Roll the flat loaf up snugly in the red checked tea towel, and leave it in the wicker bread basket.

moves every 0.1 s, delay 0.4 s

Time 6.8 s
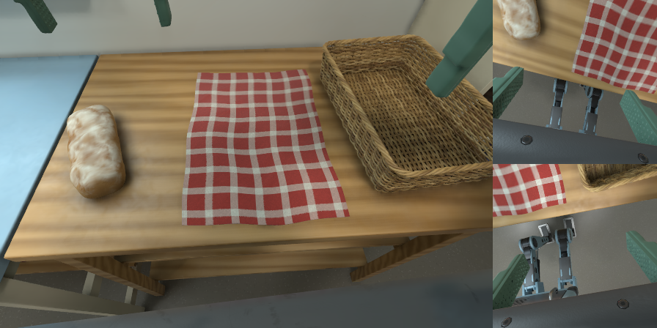C555 R556530296499600500599501512110e626503275 L465529320499600500599501512110e405491274

hold
B503497500
B509491500
B517483500
B524476500
B528472500
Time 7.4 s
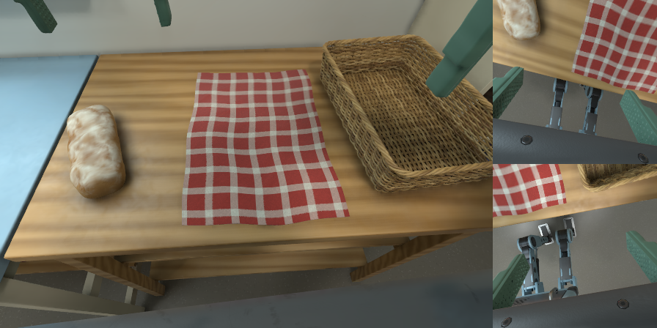C555 R556530296499600500599501512110e627503275 L465529320500600500599500512110e406492274

B529471500
B527473500
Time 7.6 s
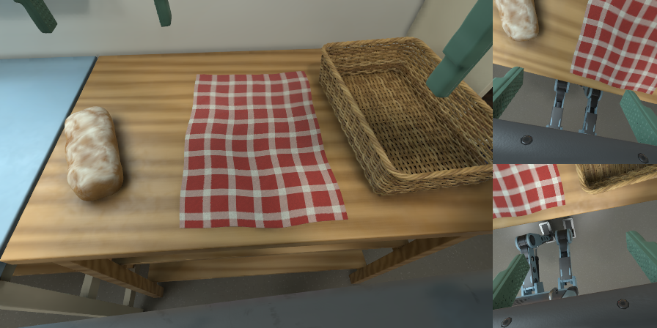C555 R556530296500600500599500512110e627503275 L465529320500600500599500512110e406492275

B522478500
B514486500
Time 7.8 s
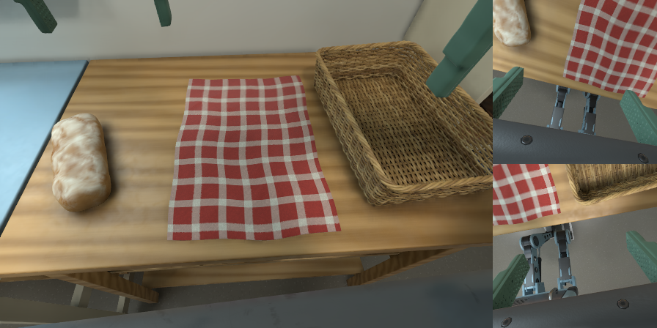C555 R556530296499600500599501512110e626503275 L465530320499600500599501512110e405491274

B506494500
hold
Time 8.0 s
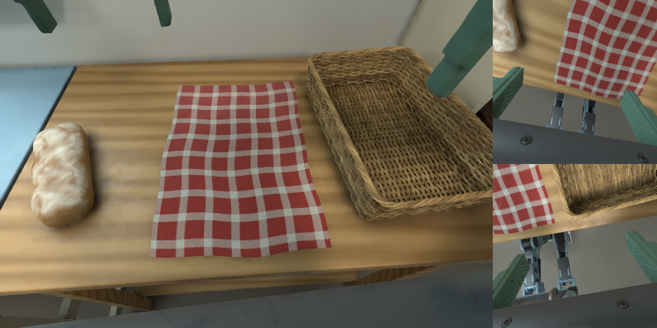C555 R556530296499600500599501512110e626503275 L465530320499600500599501512110e405491274

hold
hold
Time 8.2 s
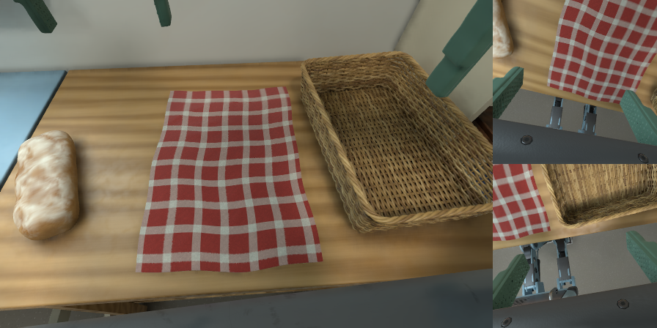C555 R556530296499600500599501512110e626502274 L465530319499600500599501512110e405491273

hold
hold
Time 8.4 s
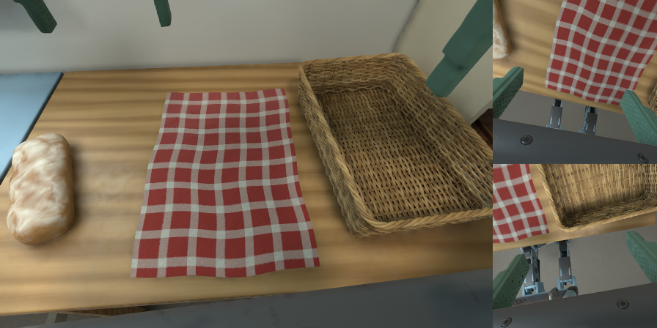C555 R556530296499600500599501512110e626503275 L465530320499600500599501512110e405491274

hold
hold
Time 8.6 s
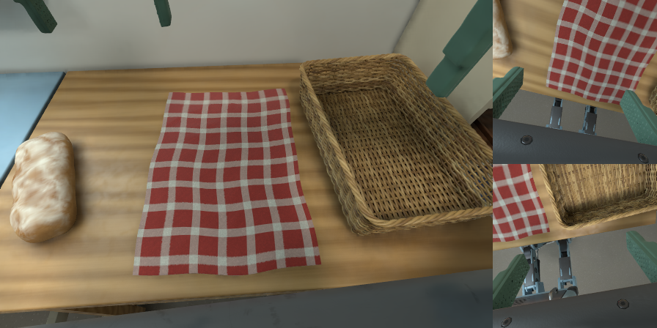C555 R556530296499600500599501512110e626503275 L465529320499600500599501512110e405491274

L488511499500498500500
L474523498500496500500
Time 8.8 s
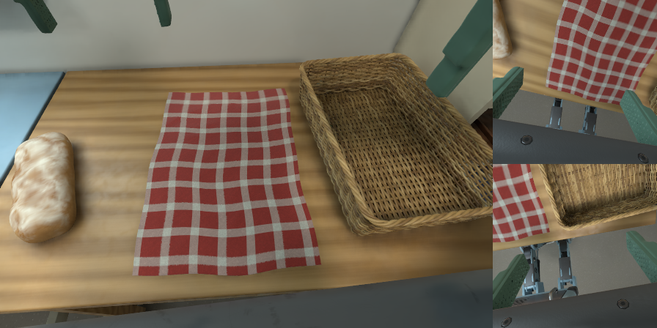C555 R556530296499600500599501512110e626503275 L465530320499600500599501512110e405491274

L461533497500494500500
L455537497500493500500e461521483
L452540496500493500500e462523481
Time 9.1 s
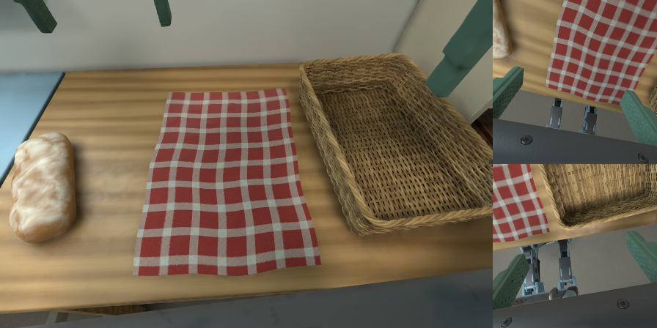C555 R556530296499600500599501512110e626503275 L464530320499600500599501512110e403492274

L452541496500493500500e464524479
L453542496500493500500e467525478
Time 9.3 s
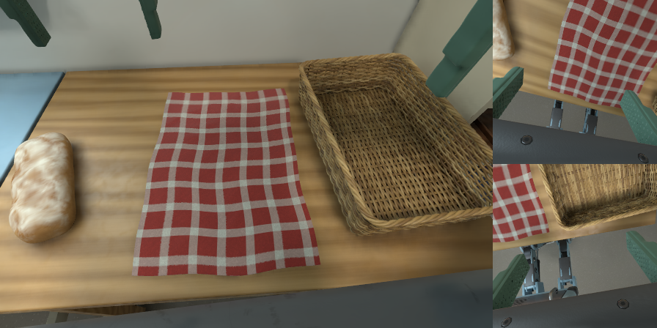C555 R556530296499600500599501512110e626503275 L457536319499600500599501516110e396497271

L452541496500493500500e470525477
L452541496500493500500e473524476
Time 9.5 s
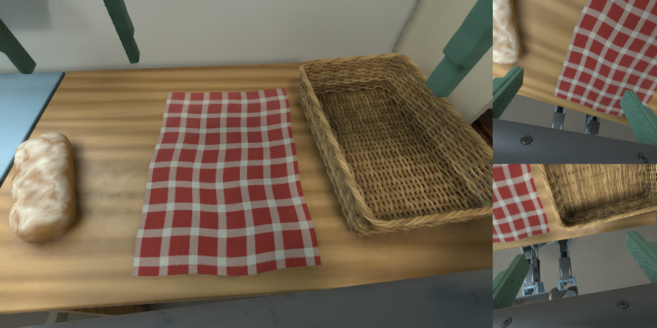C555 R556530296499600500599501512110e626503275 L447545318499600500598501521110e388502267

L452541496500493500500
L452541496500493500500
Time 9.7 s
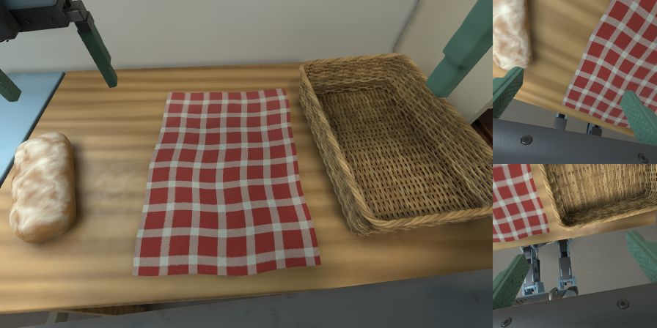C555 R556530296499600500599501512110e626503275 L437554317499600500596501526110e380507262

L454540496500493500500
L461534497500494500500
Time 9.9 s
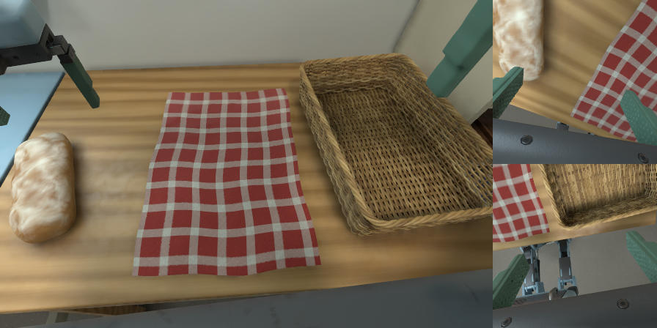C555 R556530296499600500599501512110e626503275 L426563316500600500595500531110e374512257

L470526498500495500500
L483513499
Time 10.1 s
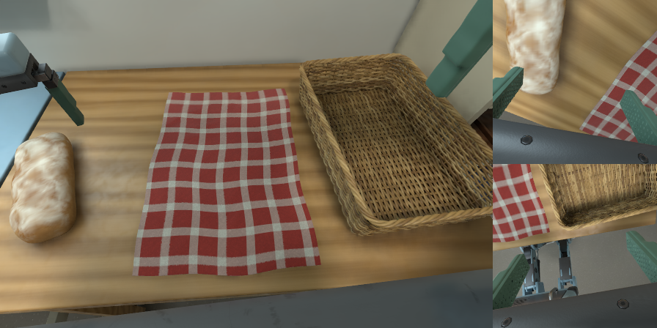C555 R556530296499600500599501512110e626503275 L416572315500600500593500536110e369518252

L495504500
hold
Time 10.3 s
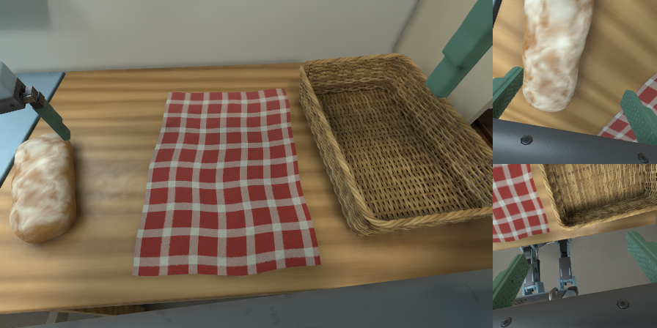C555 R556530296499600500599501512110e626503275 L406581314500600500591500541110e366523247

hold
L496499509500499500500e503495505
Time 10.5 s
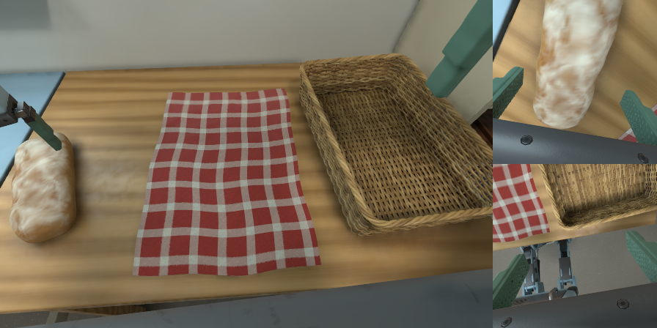C555 R556530296499600500599501512110e626503275 L400585314500600500590500544110e365525245

L492499518500498500500
L491500521500498500500
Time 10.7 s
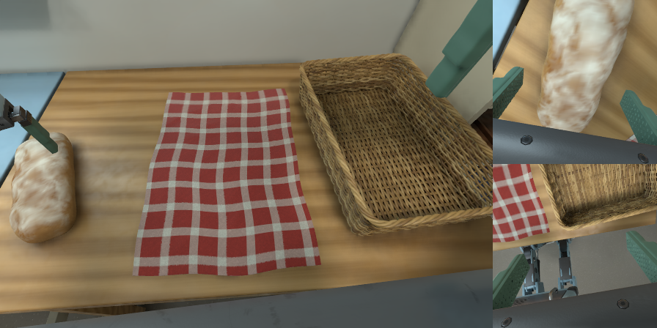C555 R556530296499600500599501512110e626503275 L400586314500600500590500544110e365525245

L492501519
L495500511501499500500
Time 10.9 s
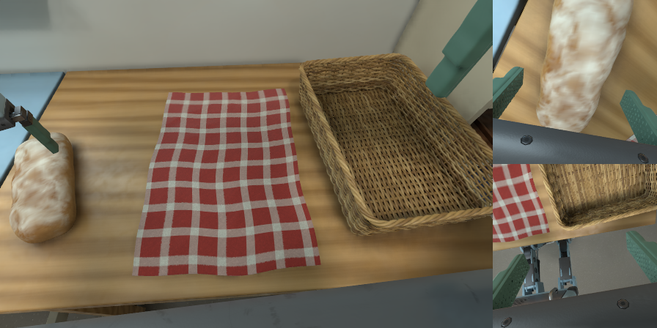C555 R556530296499600500599501512110e626503275 L400586314500600500590500544110e365524246

hold
L500499500
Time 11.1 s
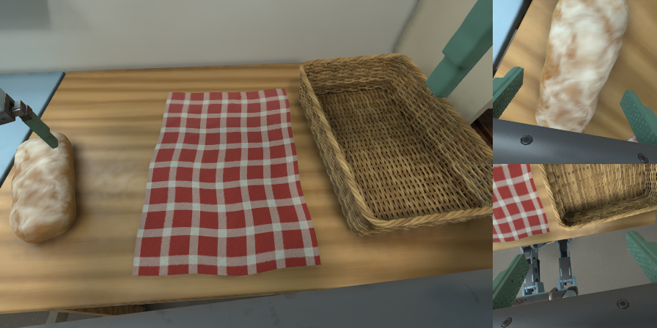C555 R556530296499600500599501512110e626503275 L398585319500600500589500545110e367523249

hold
hold
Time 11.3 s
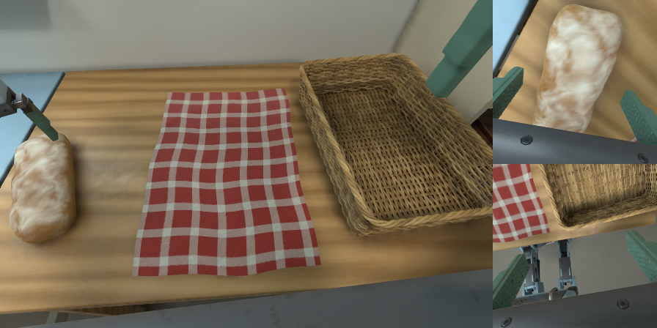C555 R556530296499600500599501512110e626503275 L396586322500600500589500546110e368523251

hold
L504505492500501500500
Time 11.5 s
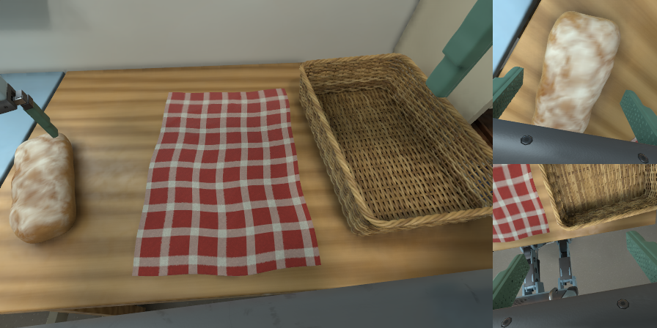C555 R556530296499600500599501512110e626503275 L396586322500600500588500547110e368523251

L509510483500502500500
L511514478500502500500
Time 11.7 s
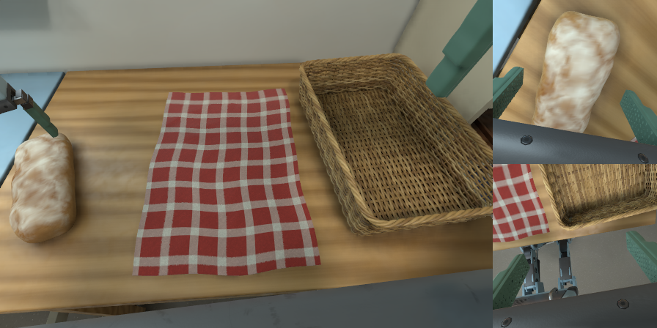C555 R556530296499600500599501512110e626503275 L396585323500600500588500547110e368523251

L512515479500502500500
L509517484499502500500
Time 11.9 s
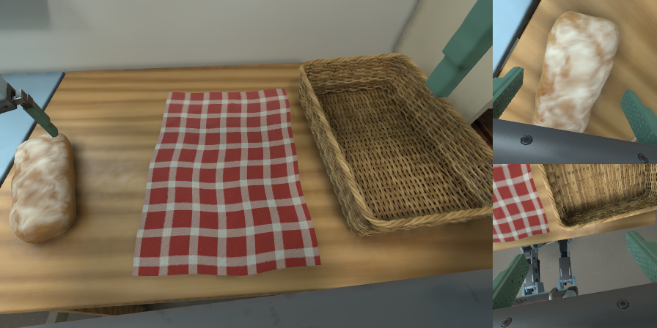C555 R556530296499600500599501512110e626503275 L397586321500600500589500546110e367524250

L505519490e499503498
L502520496
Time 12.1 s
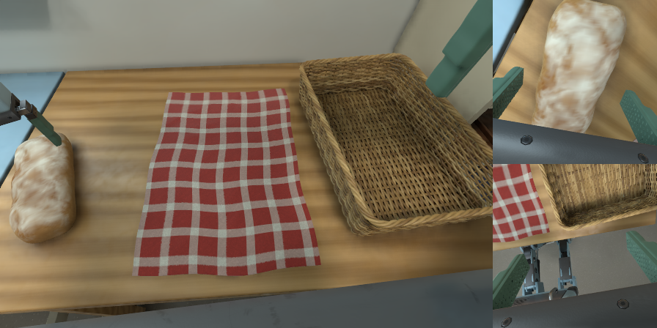C555 R556530296499600500599501512110e626503275 L399589317500600500590500545110e366525247

L501520499
L500520500
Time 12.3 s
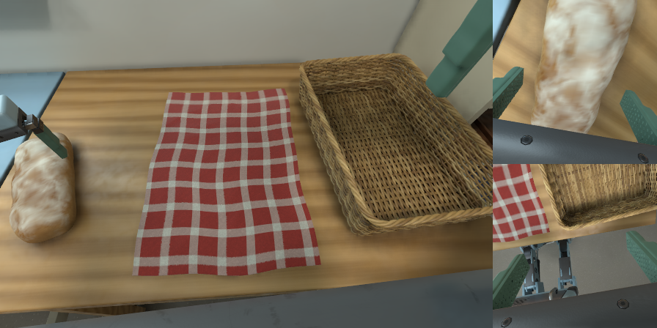C555 R556530296499600500599501512110e626503275 L401593313500600500590500543110e365526246

L500518500
L500511500
